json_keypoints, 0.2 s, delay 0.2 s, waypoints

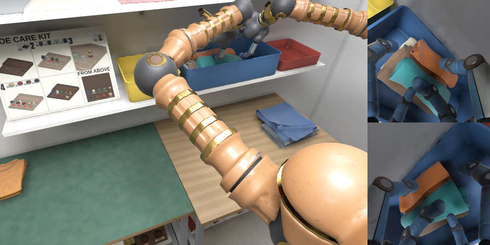R 920 -110 525, 76 7 -65, -65 -2 -76, 98, tips 0 -42 179, 90 0 179, 0 75 181, 23 0 137. L 916 33 525, 76 -3 -65, 65 2 76, 78, tips 0 42 179, 90 0 179, 0 -55 179, 23 0 137. Base. Camera -23 512 920, 72 -27 -64, -34 -94 1
{"right": {"points": [829.1, -118.3, 603.4, 958.1, -108.8, 569.9, 881.4, -111.0, 480.6], "thumb": [0.0, -42.3, 179.2], "index": [89.7, -0.2, 179.2], "middle": [0.0, 75.0, 181.1], "ring": [22.7, -0.1, 136.8]}, "left": {"points": [825.1, 37.0, 602.6, 948.1, 33.7, 562.0, 884.7, 32.2, 487.6], "thumb": [0.0, 42.1, 178.9], "index": [90.4, 0.0, 179.3], "middle": [0.3, -55.3, 178.9], "ring": [22.8, 0.2, 137.4]}, "base": [0.0, 0.0, 0.000]}

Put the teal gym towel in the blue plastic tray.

{"right": {"points": [829.7, -117.8, 603.0, 952.0, -108.4, 561.4, 888.2, -110.3, 487.7], "thumb": [0.0, -41.7, 179.1], "index": [89.3, -0.2, 179.3], "middle": [0.0, 54.5, 178.8], "ring": [22.4, -0.2, 137.6]}, "left": {"points": [826.7, 38.2, 603.3, 949.5, 34.5, 561.9, 885.5, 32.7, 487.9], "index": [90.8, 0.0, 179.3], "middle": [0.3, -54.9, 178.8], "ring": [22.6, 0.1, 137.8]}, "base": [0.6, 0.0, 0.000]}
